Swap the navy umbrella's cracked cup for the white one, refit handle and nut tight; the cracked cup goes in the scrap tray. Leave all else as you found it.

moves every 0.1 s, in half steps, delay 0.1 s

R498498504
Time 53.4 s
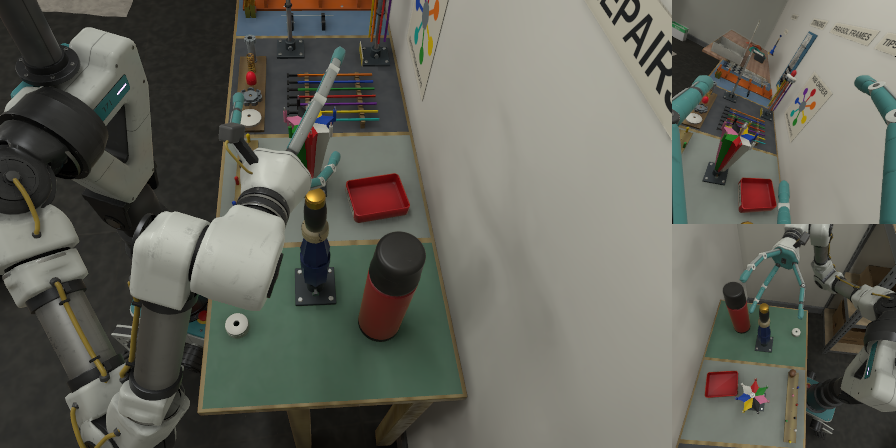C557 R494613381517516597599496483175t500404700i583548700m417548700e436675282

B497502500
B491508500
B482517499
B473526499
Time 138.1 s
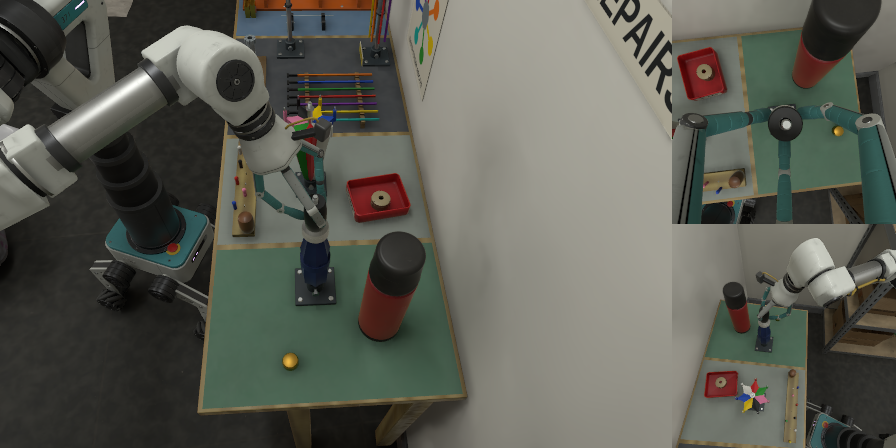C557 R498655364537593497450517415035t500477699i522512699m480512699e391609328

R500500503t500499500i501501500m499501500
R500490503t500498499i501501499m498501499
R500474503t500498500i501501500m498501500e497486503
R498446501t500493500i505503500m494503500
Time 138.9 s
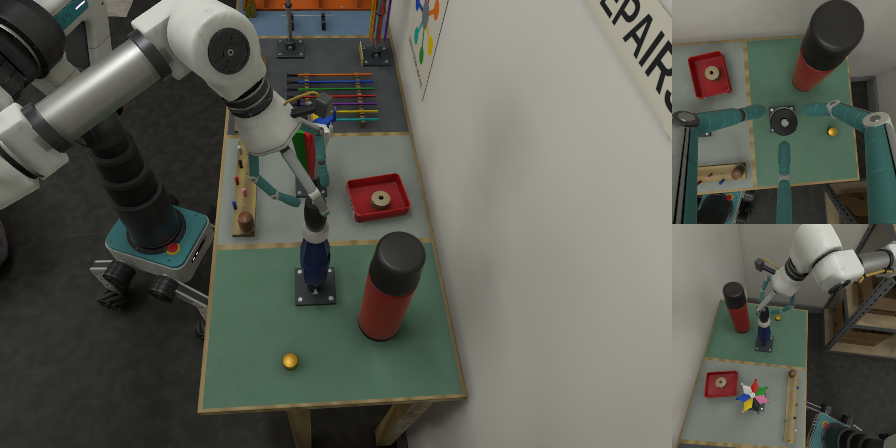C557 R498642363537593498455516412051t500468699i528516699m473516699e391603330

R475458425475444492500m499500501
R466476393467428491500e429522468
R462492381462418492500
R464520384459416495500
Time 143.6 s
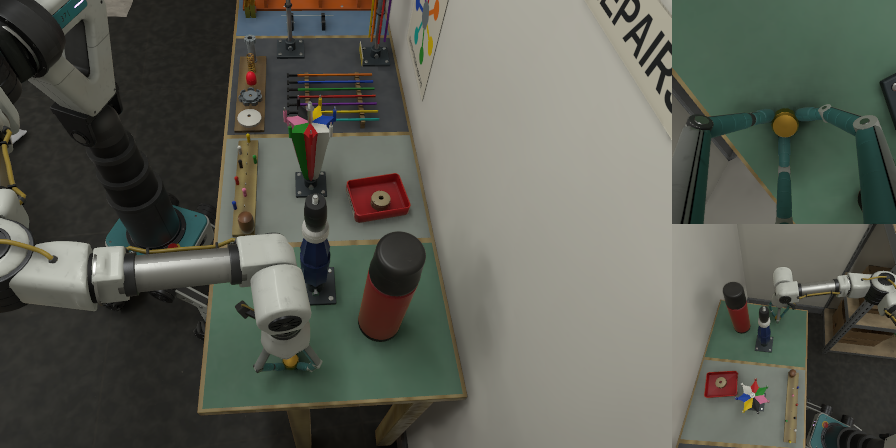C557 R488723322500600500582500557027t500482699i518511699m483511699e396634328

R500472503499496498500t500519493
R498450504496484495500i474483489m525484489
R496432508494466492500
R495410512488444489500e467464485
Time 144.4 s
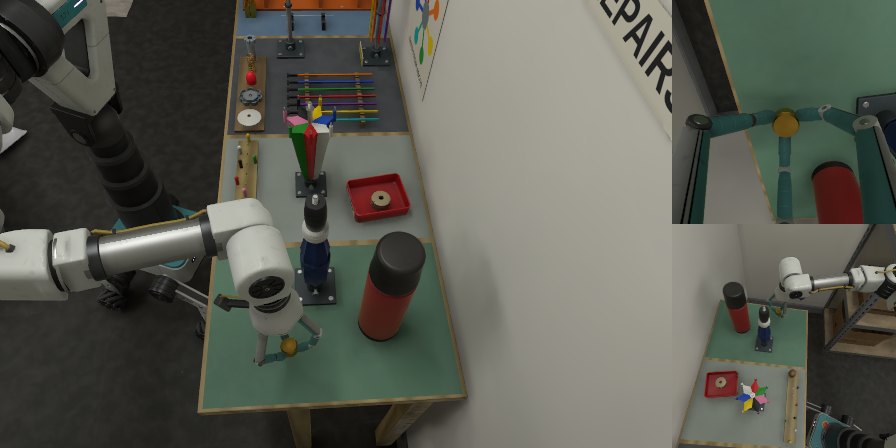C557 R488701324511599493547501589026t500483698i518511699m484510699e387625324

R498378520478410495500
R499374524477410498500e485460497
R500372526478408502500e495456504
R503370529477408506500e508452509
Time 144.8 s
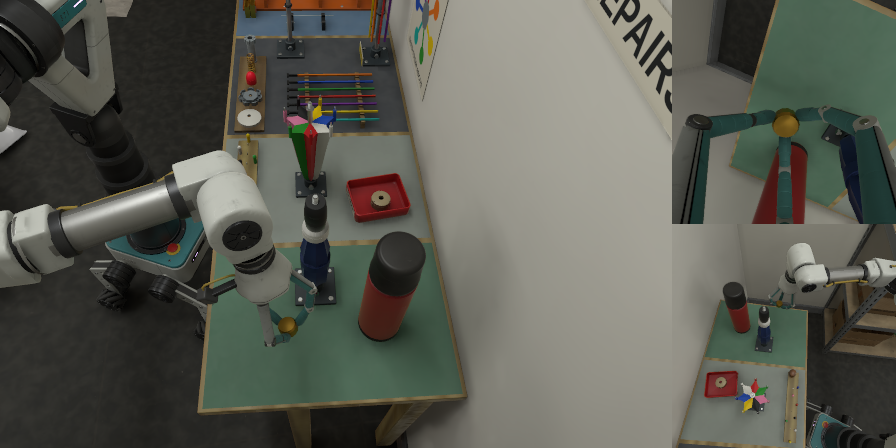C557 R488680327519597488495513599026t500483698i518511699m484510699e384618323

R507370533479406509500e520452515
R508372538480406514500e531446521
R512374542483406517500
R514378551487408519500
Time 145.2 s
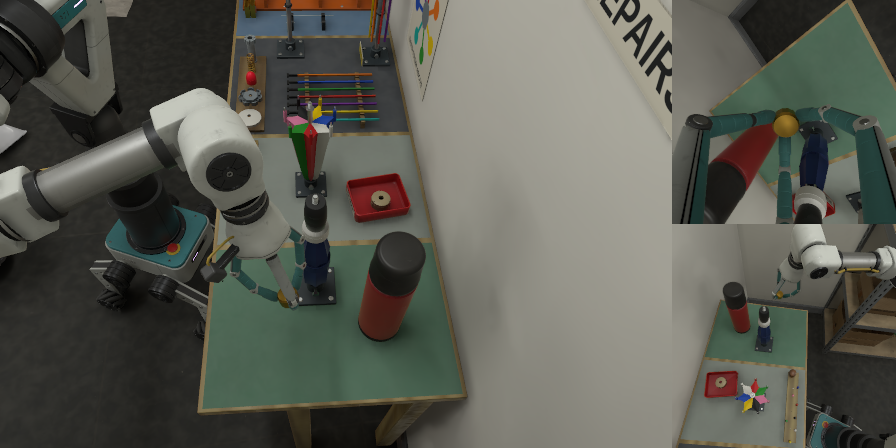C557 R490658332520597487442522579026t500483698i518511699m484510699e388609327

R517388561489408522500
R521404573493410524500
R526424585496412524500
R529450595501414523500e574466558
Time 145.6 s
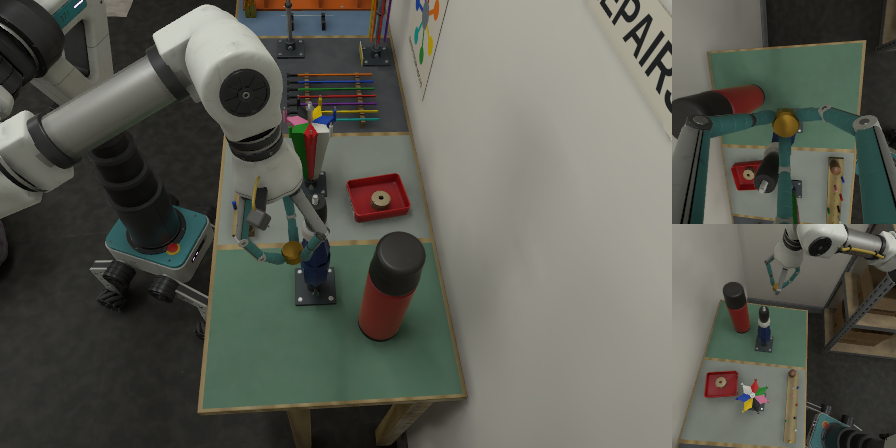C557 R493640342514599491408516535026t500483698i518511699m484510699e400600335

R530476600504418520500e573476557
R527494589505430519500e563488552
R521504573504444515500
R514512548505460509500
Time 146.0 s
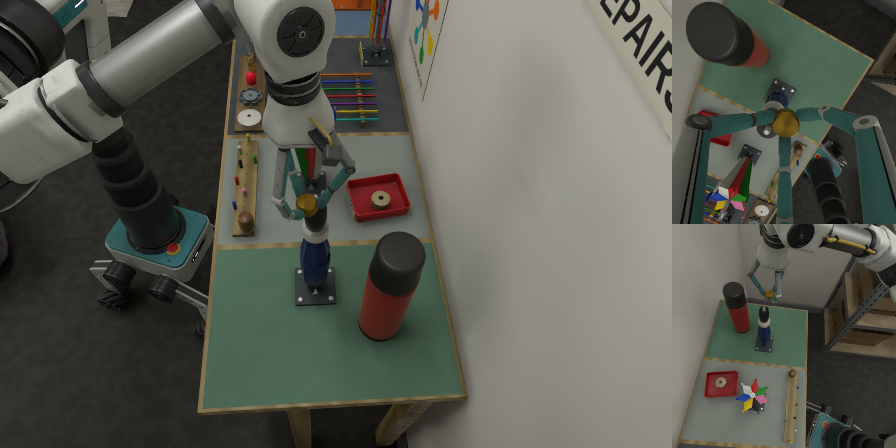C557 R497636359504600498401503490026t500483698i518511699m484510699e411597344

R507512531505472506500t500518494i473483488m525485489
R501508514
hold
R498498504500498500500
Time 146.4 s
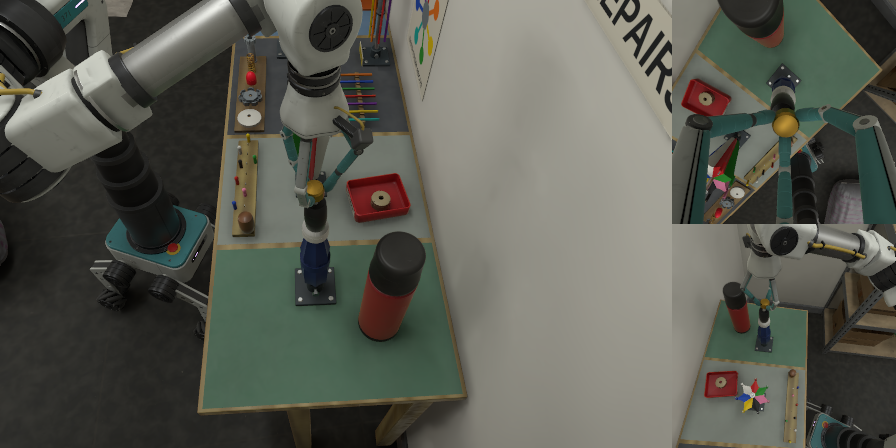C557 R499638363500600500403500474026t500482698i518511699m484510699e414598346

hold
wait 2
R499500506
R501504507
R501510507
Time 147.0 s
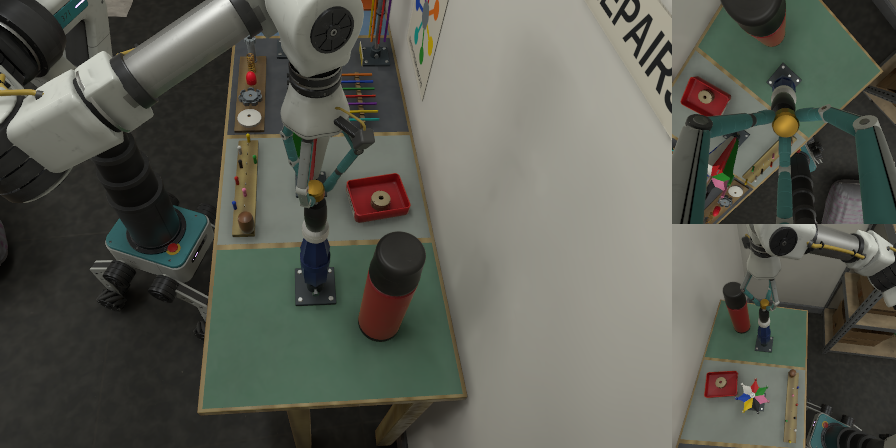C557 R499638364500600500404500474026t500482698i518511699m484510699e414598346

R501516504
R500518503
R497518503
R497510503
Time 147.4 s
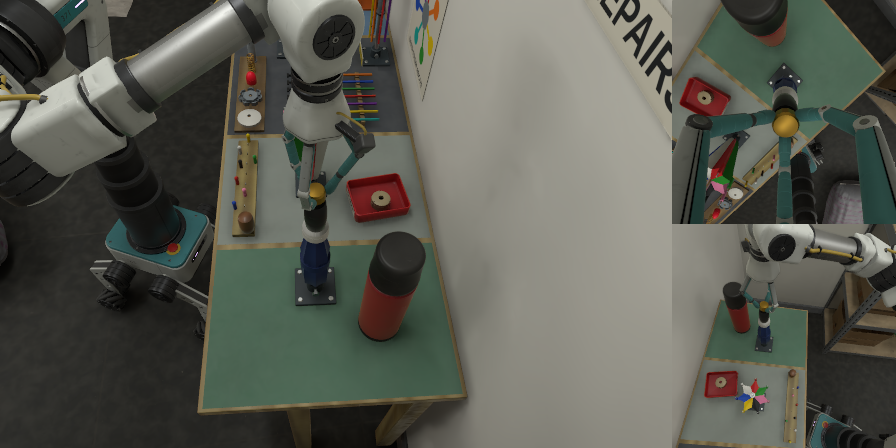C557 R499642364500600500404500474026t500482698i518511699m484510699e414600345

hold
hold
R497500503500524500500
R497500503500554500500t500518495i475483489e497492500
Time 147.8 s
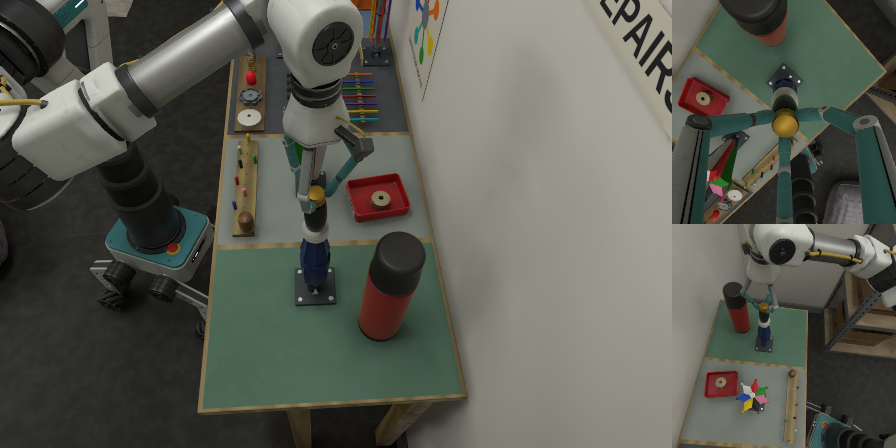C557 R499642364500600500403500474026t500482699i518511699m484510699e414600345

R496500501500590500500e487476500
R496500501500616500500i474485489m524486490e487468503
R496500501500632500500e488468505
R497500500500638500500m523487491
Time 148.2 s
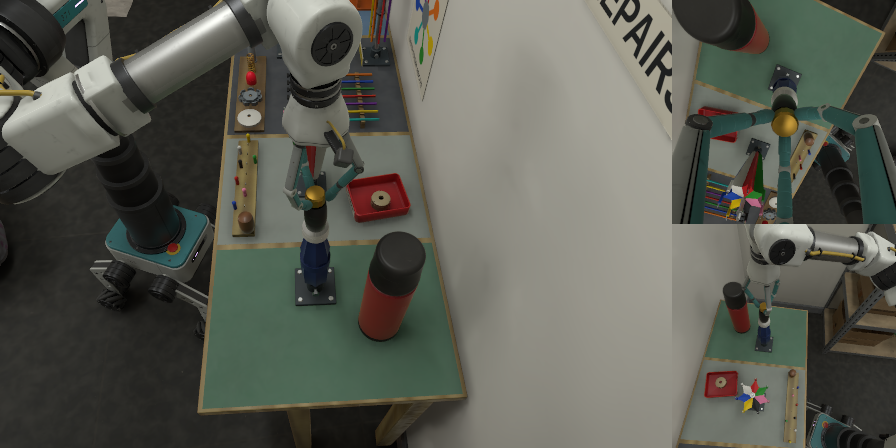C557 R499642364500600500404500527026t500481699i518509699m484510699e412595345

R496500501500640500500
R497500503500642500500e497484505
R497500503500642500500
R497500503500640500500e495480507
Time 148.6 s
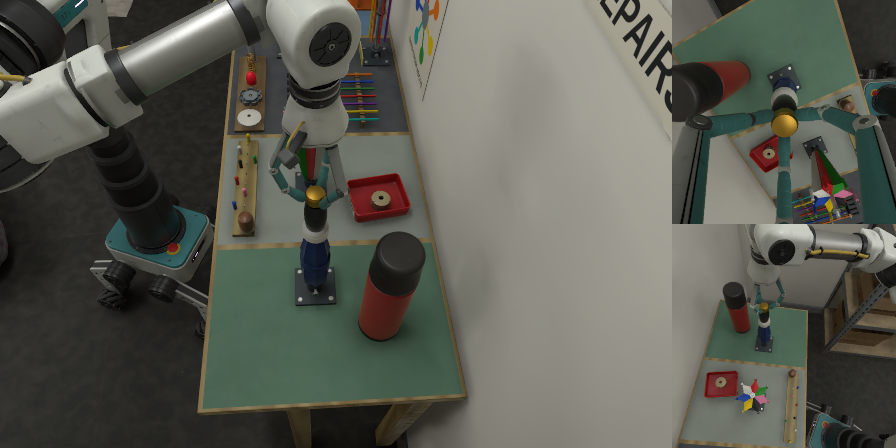C557 R499643364500600500455500589026t500481699i518510698m484510699e411592346

R497500503500640500500
R497500503501640502500e496482508
R498500504501640502500
R498500504500640500500e496478511
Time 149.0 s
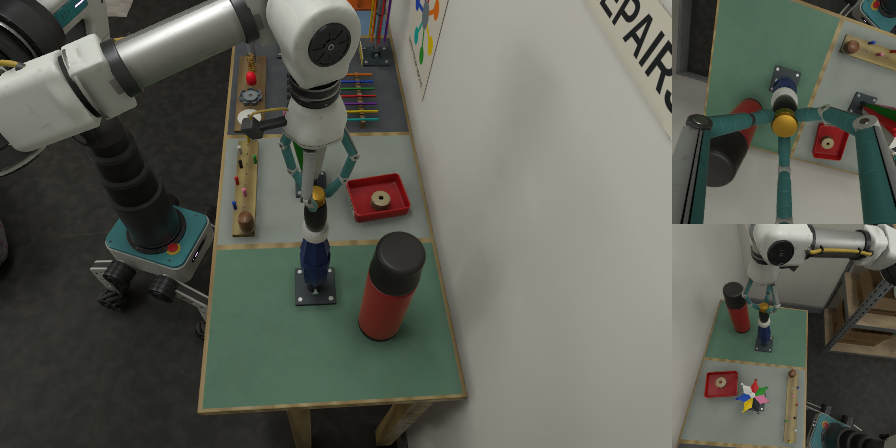C557 R499643363500600500537500593026t500482699i518510698m484510699e410588348

R498500504500640500500
R498500504500640500500e493478511
R498500504500640500500
R498500504500640500500t501518494i475485489m523486490e496476514
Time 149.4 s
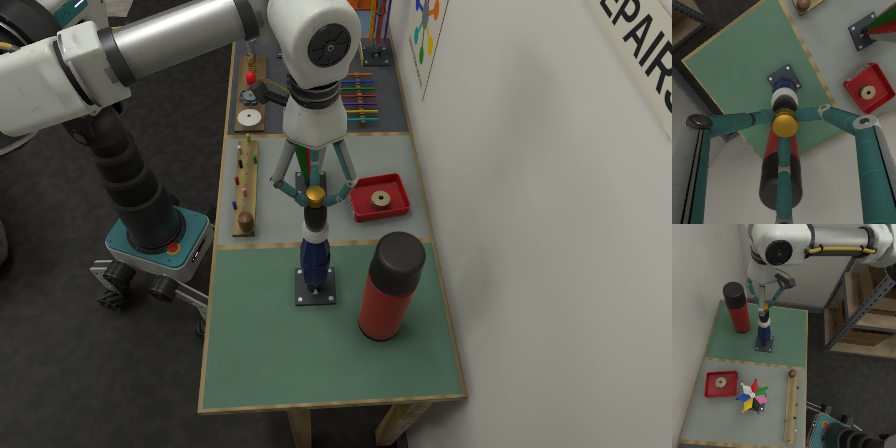C557 R499643363500600500594500535026t500482699i518510698m484510699e409584350

R498500504500640500500
R498500504500640500500
R500500503500640500500
R500500503499640498500
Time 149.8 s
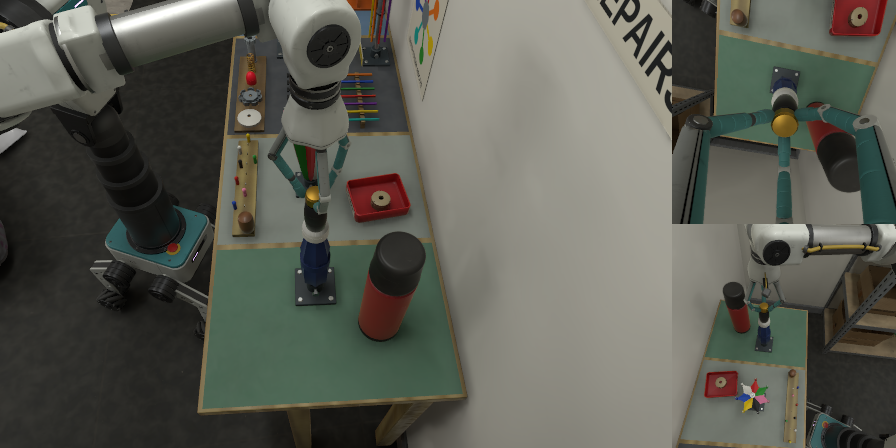C557 R499643364500600500589500454026t500481699i518510698m484510699e408580352

R500500503499640498500e497478515
R500500503499640498500
R500500503500640500500
R500500503500640500500
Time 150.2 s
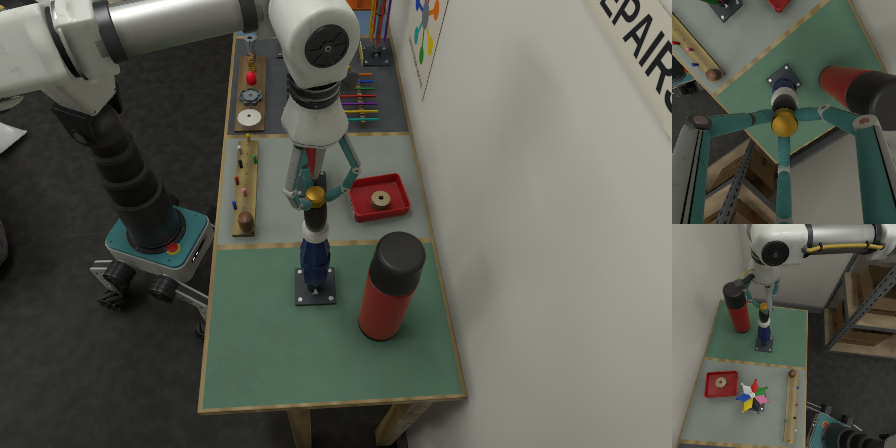C557 R499643364500600500525500403026t500481699i518510698m484509699e407576355

R498500501500640500500e501496504
R498500501500640500500
R498500501500640500500
R498500501498632501500
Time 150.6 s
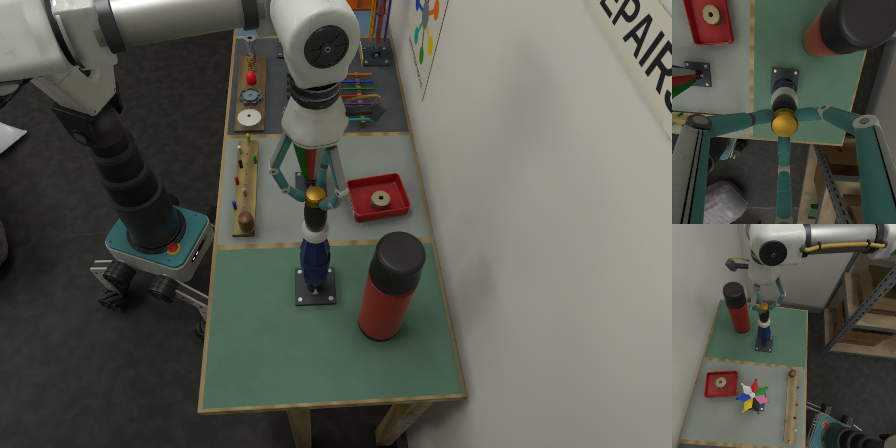C557 R499643364500600501445501416026t500481699i518510698m484509699e407574357

R498500501497592500500
R498500501497548500500
hold
R498500501500504500500
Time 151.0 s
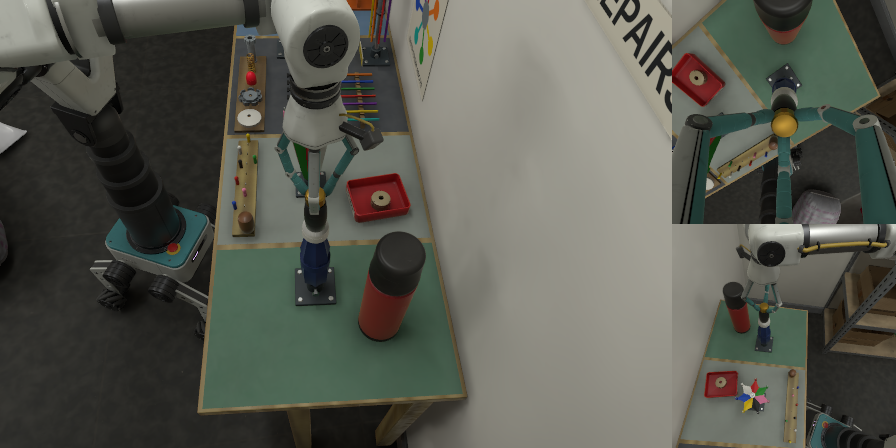C557 R499643364500600500411500454026t500481699i518510698m484509699e407572358

hold
hold
R498498501
hold
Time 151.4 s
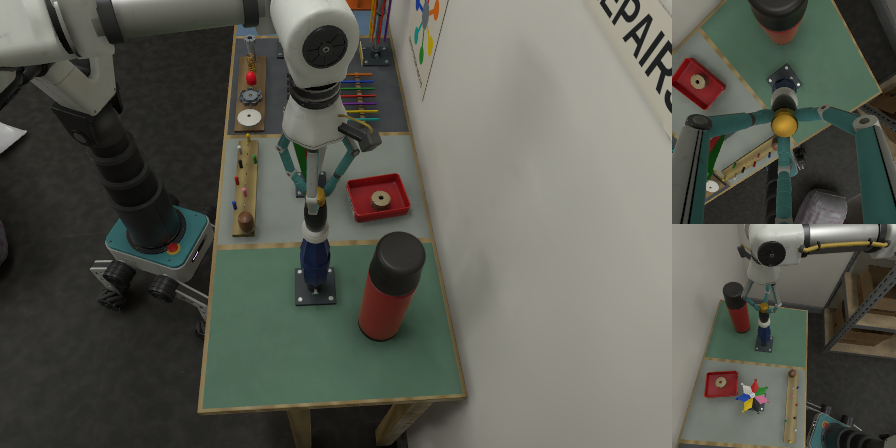C557 R499643364500600500411500455026t500481699i517510698m484509699e407572358

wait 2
R498500501500496500500t501511497i485491495m514492495
R498500501500490500500t500502499i497498499m503499499
R498500501500466500500t500499500i501500500m499500500
R497500503500438500500t500499500i501501500m499501500
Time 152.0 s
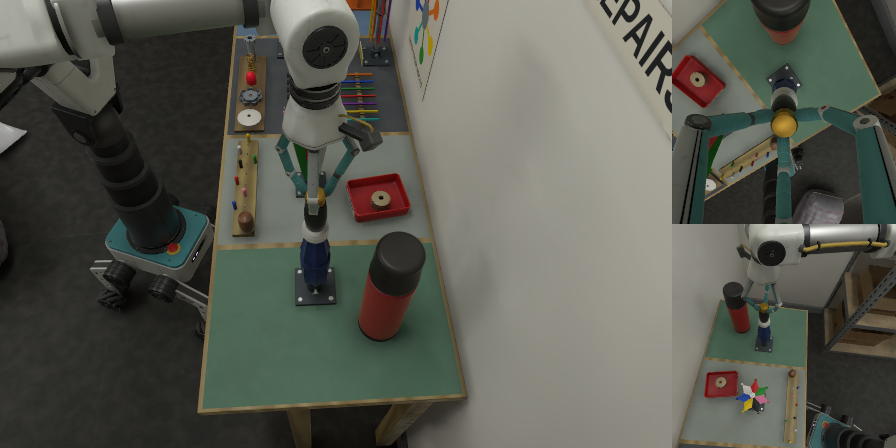C557 R499643364500600500414500448029t500479699i518511699m482509699e407572358

R497500503500404500500t500499500i502501500m499502500e505524481
R497500503500382500500t500498500i502501500m499502500
R497498503500368500500t500492500i506503500m494504500
R498498504499362498500t500492500e508532478
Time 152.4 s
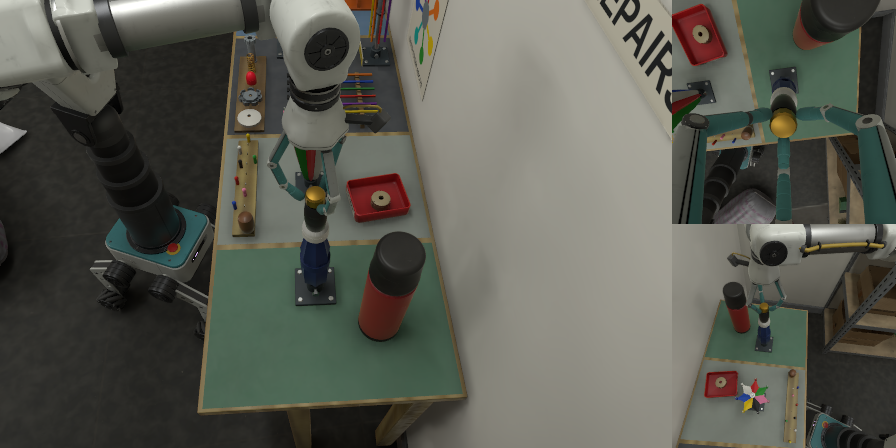C557 R499643364500600500462500407036t500475699i521513699m479512699e407577354

R498498504500360500500t500495500i503501501
R498498504500360500500i501500501
R498496504500360500500t500501500e510530484
R498498501500360500500
